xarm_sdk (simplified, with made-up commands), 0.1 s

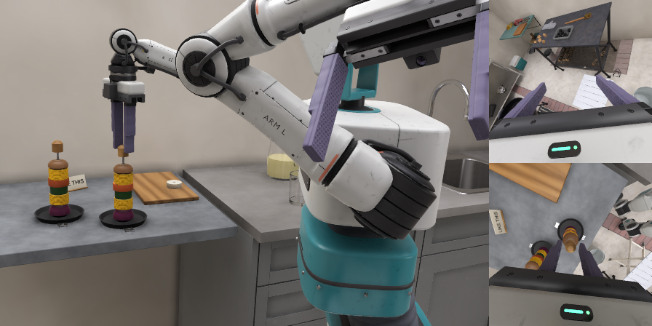R 571 -336 204, 0 0 -100, -70 72 0, 44. L 132 486 424, 24 72 -66, 78 -55 -31, 128. Base. Camera 244 891 494, 1 -97 -25, -100 -3 6
right.set_servo_cartesian([570.9, -336.4, 204.2, 179.9, -0.2, -135.8])
right.set_gripper_position(293)
left.set_servo_cartesian([131.9, 485.7, 423.7, -154.6, -43.3, 36.9])
left.set_gripper_position(850)
base.move(0.0, 0.0, 0.0)

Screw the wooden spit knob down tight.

right.set_servo_cartesian([565.0, -334.1, 242.2, 179.9, -0.2, -135.3])
left.set_servo_cartesian([131.5, 486.3, 423.5, -154.6, -43.3, 36.9])
base.move(-0.1, 0.0, 0.0)
